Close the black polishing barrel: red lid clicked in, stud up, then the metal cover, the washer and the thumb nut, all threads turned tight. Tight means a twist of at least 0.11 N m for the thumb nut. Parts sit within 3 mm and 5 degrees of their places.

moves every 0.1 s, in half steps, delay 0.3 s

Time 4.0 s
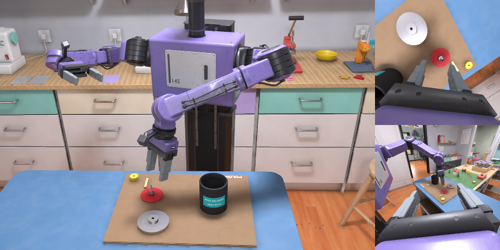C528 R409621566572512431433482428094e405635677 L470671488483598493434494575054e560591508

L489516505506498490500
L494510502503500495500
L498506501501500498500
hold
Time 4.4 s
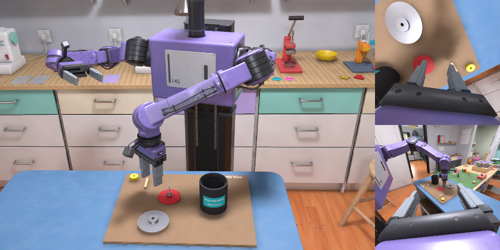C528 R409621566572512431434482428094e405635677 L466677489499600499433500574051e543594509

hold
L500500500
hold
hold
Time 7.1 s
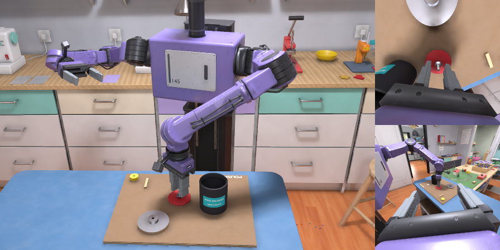C528 R409621566572512431434482428094e405635677 L488687485500600501434500575032e560596506

L500504500
hold
L500502500500500500468
hold
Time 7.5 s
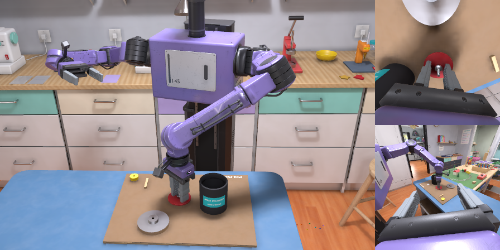C528 R409621566572512431434482428094e405635677 L488690485500600500434500575032e560598506

hold
hold
hold
hold
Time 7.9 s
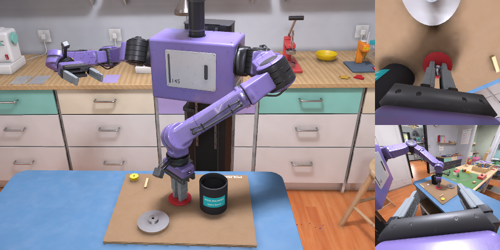C528 R409621566572512431434482428094e405635677 L488690485500600500434500575016e560598506

L500484500
L500464500
L500428500
L502398499
L512374497
L524366491500498500500
L545390483500484500500
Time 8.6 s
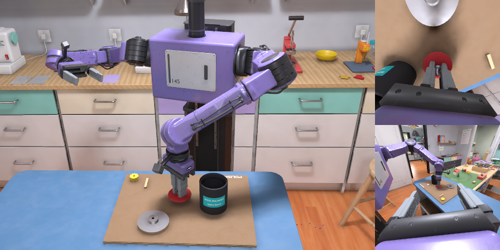C528 R409621565572512431434482427094e405635677 L488685485500600500434500575016e560596506

L566424475500468500500
L586464467502454499500
L599490461502450499500
L599506461502452499500
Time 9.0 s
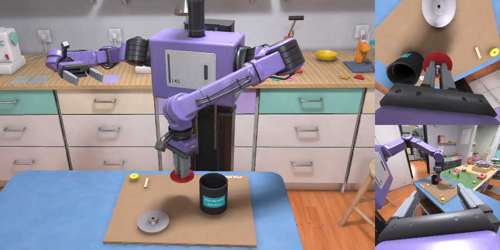C528 R409621566572512431434482427094e405635677 L491666484500600500432500573016e566587509

L590510466499458498500
L568510475499468498500
L547506482499478498500
L528504488
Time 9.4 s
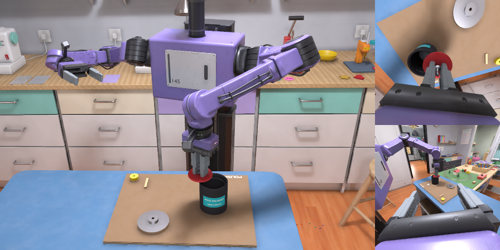C528 R409621566572512431434482427094e405635677 L507664477499600501414499552016e580586512

L517502493500494500500
L509500495500496500500
L504500499
hold
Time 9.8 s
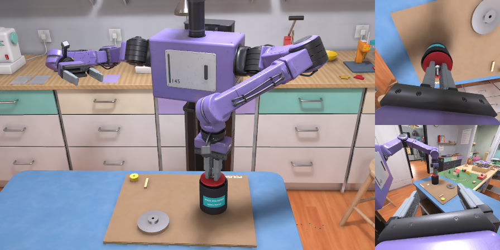C528 R409621566572512431434482427094e405635677 L513665475500600501410500544016e584586513

hold
hold
hold
hold
L500500500
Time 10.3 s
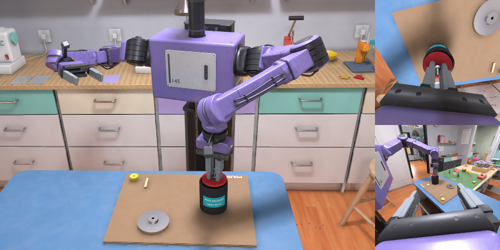C528 R409621566572512431434482428094e405635677 L514665475500600501409500542016e584586514

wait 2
L500502500
L499504502
hold
L497506505
L499506502
L499510502
L501512502
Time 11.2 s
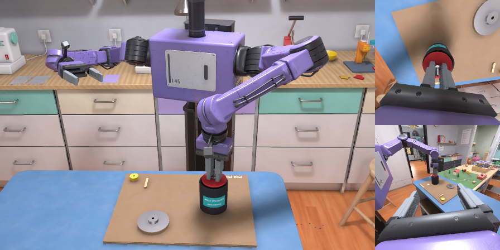C528 R409621566572512431434482428094e405635677 L514666475500600501409500542016e584587513

L500514500
L500514500
L500516500
L500514500
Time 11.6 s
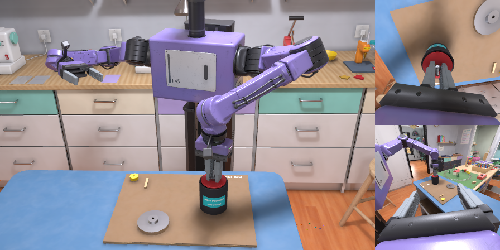C528 R409621566572512431434482428094e405635677 L513667476500600501409500542016e584587513

L500514500
L500514500
L500514500
L500516500
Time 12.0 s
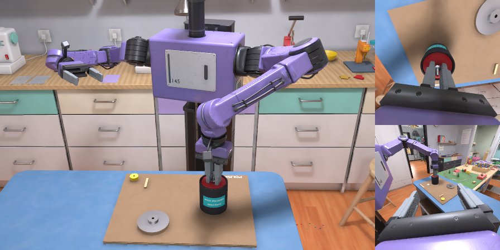C528 R409621566572512431434482428094e405635677 L513669475500600501409500542016e584588513

L500522500
L500526500
L502530499
L502534499
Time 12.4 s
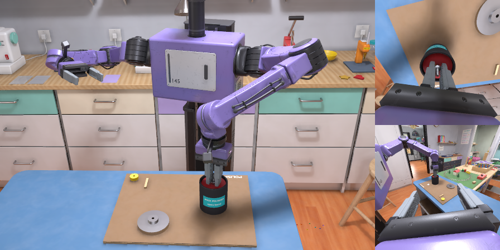C528 R409621566572512431434482428094e405635677 L513670476500600500409500542016e583588512

L502538499
L502542499
L501504496
hold
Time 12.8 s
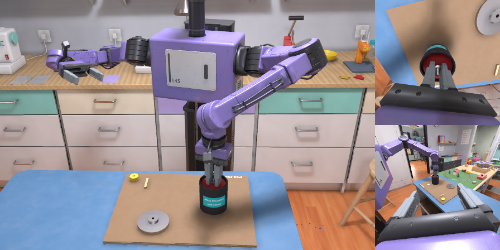C528 R409621566572512431434482428094e405635677 L513670476500600500409500542016e583589512

hold
L499504498
L499504498
hold
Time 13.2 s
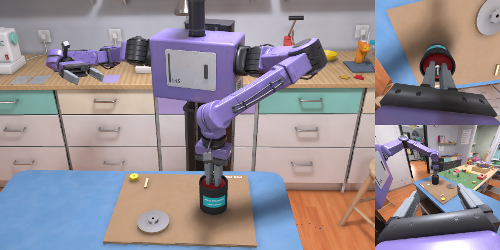C528 R409621566572512431433482428094e405635677 L513670476500600501409500542016e583589512

L499500498
hold
hold
hold
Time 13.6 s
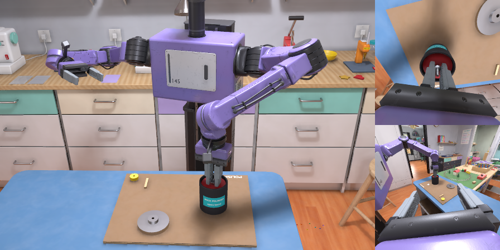C528 R409621566572512431434482428094e405635677 L513670476500600500409500542016e583589512

L500500500
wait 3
L500500500500500500516
hold
hold
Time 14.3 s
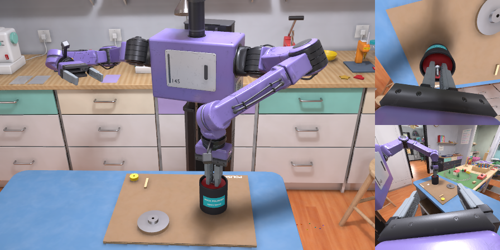C528 R409621566572512431434482428094e405635677 L513670476500600501409500542016e583588512

hold
L500498500
L500486500496502501500
L498470499493504504506
L483446490486508508500
L461432480479512514505
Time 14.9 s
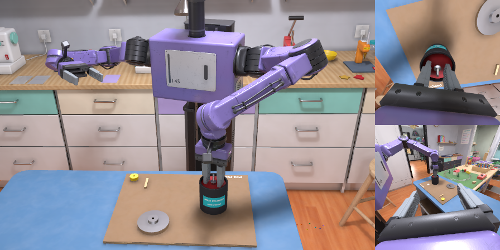C528 R409621566572512431434482428094e405635677 L513670475500600501409500542032e584588512

L425446463472514518500
L393476452468516519504
L370516444468516519500
L360544440470516519505
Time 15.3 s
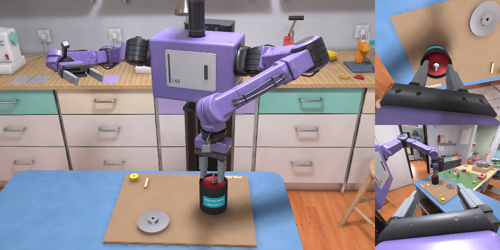C528 R409621566572512431434482427094e405635677 L510663474495600493411499546043e585585514

L360562440470514519500
L366572445472514518500
L378568452474514518500
L394562457475512515504
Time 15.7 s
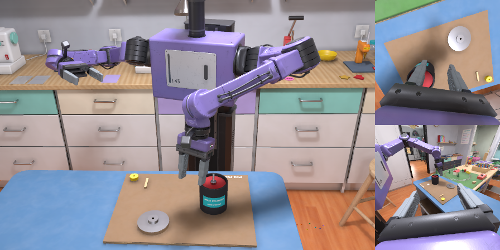C528 R409621566572512431434482428094e405635677 L495663467486597480415499553052e576587511

L420548467480510512500
L443534477486506510500
L465520487491504507500
L481512491
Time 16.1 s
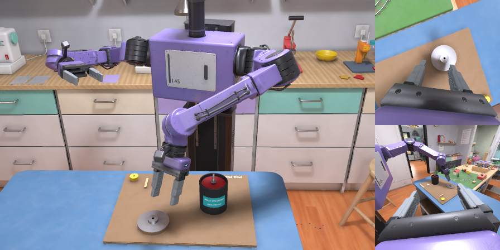C528 R409621566572512431433482428094e405635677 L474674458476591467419500559056e559597506

hold
hold
L500502500498500501500
L500502500
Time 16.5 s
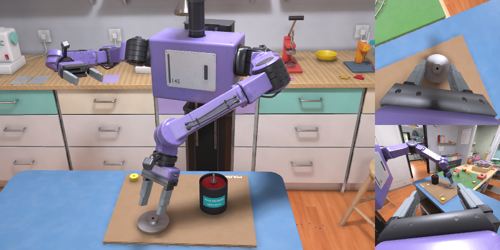C528 R409621566572512431434482428094e405635677 L468677456472589464421500561056e556599506

hold
hold
L498512501500500500492
L498526501500500500489
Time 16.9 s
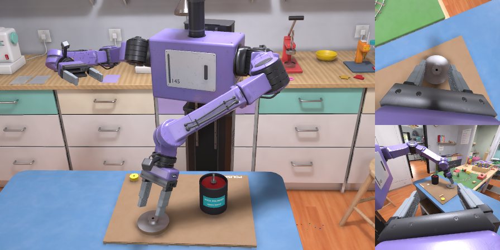C528 R409621566572512431434482428094e405635677 L468678455472588463421500561056e556599506

L496540501
L496548499
L496542501
L498534501
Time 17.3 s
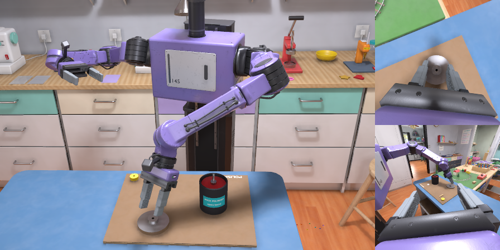C528 R409621566572512431434482428094e405635677 L468679455472588463421500561045e555600506

L500520500501500502500
L502514499
hold
hold
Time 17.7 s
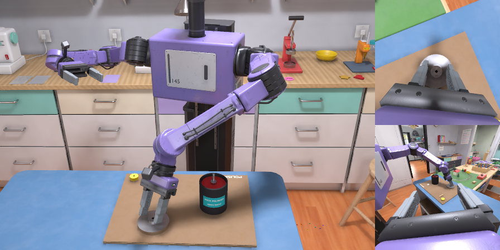C528 R409621566572512431434482428094e405635677 L467686455472588463421500561045e553604505

hold
L500500500500500500460
L500500500500500500460
L500500500500500500469
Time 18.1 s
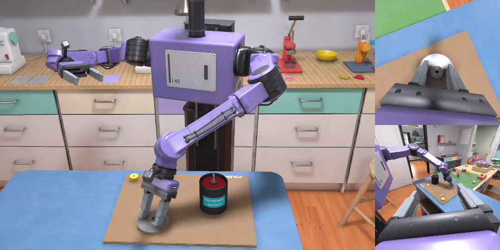C528 R409621566572512431434482428094e405635677 L467687455471588463421500561045e554605505

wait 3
L502486501
L505468503
L519444507500498500500
L535424515500494500500
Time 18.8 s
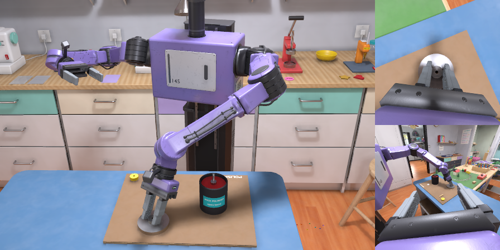C528 R409621566572512431434482428094e405635677 L467687455471588463421500561029e554605505

L558408523500492500500
L577400530500488500500
L591398534502486499500
L596400537502484499500
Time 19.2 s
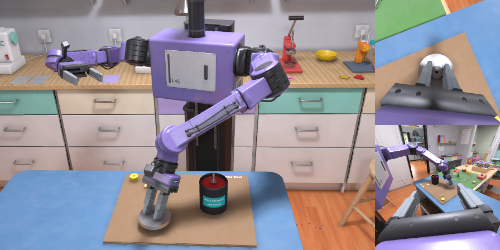C528 R409621566572512431434482427094e405635677 L469681456471588463420500560029e557601506

L605408539501484498500
L610420544501484498500
L617442546501484498500
L619464547502484499500
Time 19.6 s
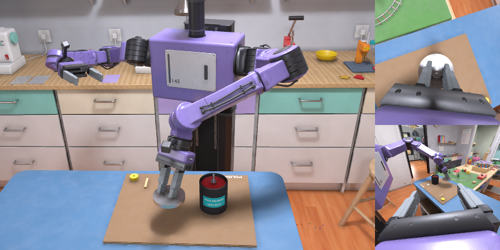C528 R409621566572512431434482427094e405635677 L483664461474588461416499554029e574588510

L608486542502486499500
L591498536500488500500
L566504527
L545506518
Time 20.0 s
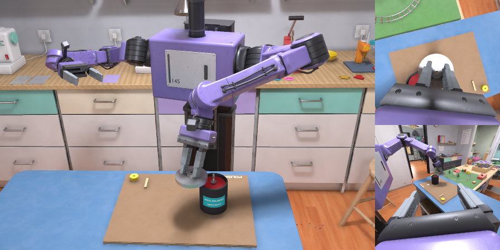C528 R409621566572512431434482427094e405635677 L498655467477588459412500548029e587584515

L526504511
L516502506502498499500
hold
L505500503
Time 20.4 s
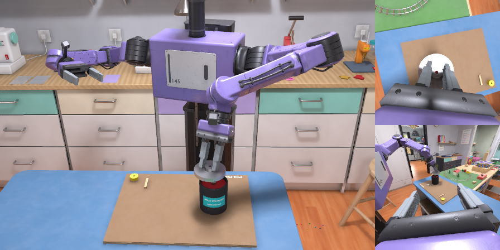C528 R409621566572512431434482427094e405635677 L510655472479588458410500544029e598586521

hold
hold
hold
L500500500
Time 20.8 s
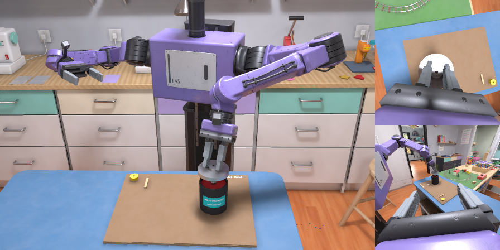C528 R409621566572512431434482427094e405635677 L512655473480589458410499543029e600586522

hold
L500502500
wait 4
L500502500
L500506500
L500510500
L500514500
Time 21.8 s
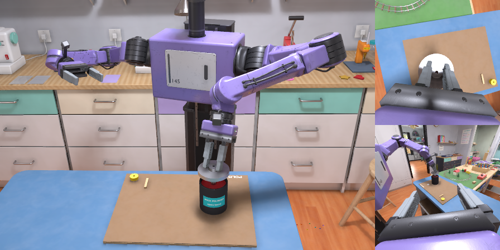C528 R409621566572512431434482428094e405635677 L512656473480589458410499543029e600586522

L500514500
L500516500
L500514500
L500516500
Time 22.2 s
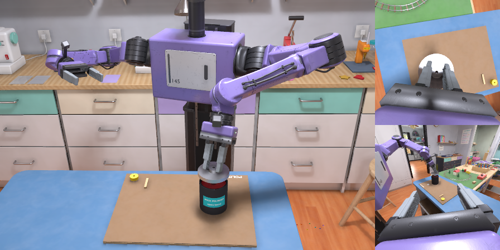C528 R409621566572512431434482428094e405635677 L512658473480589458410499543029e600587521

L500516500
L500516500
L500514500
L500514500
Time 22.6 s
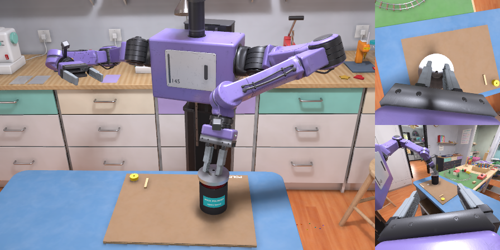C528 R409621566572512431434482428094e405635677 L512660473480589458410499543029e600588521

L500514500
L500514500
L500514500
L500514500
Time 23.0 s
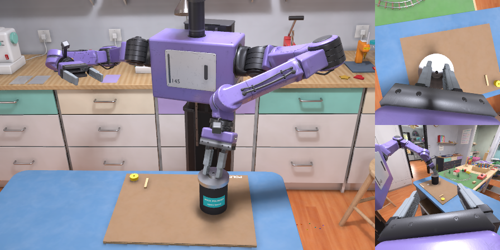C528 R409621566572512431434482428094e405635677 L512662473480589458410499543029e599588520

L500516500
L500514500
L500510500
hold
